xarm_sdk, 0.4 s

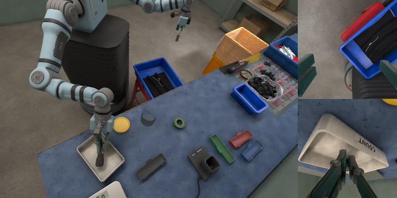R 343 -629 50, 10 -59 -80, 98 18 0, 4. L 552 212 103, 0 0 -100, 0 -100 0, 120. Camera 494 -743 704, -2 53 -85, 96 23 13
right.set_servo_cartesian([343.3, -629.2, 49.7, -179.8, 36.9, 100.2])
right.set_gripper_position(31)
left.set_servo_cartesian([552.2, 211.8, 103.0, -180.0, 0.0, 0.0])
left.set_gripper_position(850)

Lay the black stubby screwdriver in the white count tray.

right.set_servo_cartesian([343.2, -629.0, 47.8, -179.8, 36.9, 100.2])
right.set_gripper_position(187)
left.set_servo_cartesian([552.3, 212.0, 102.9, -180.0, 0.0, 0.0])
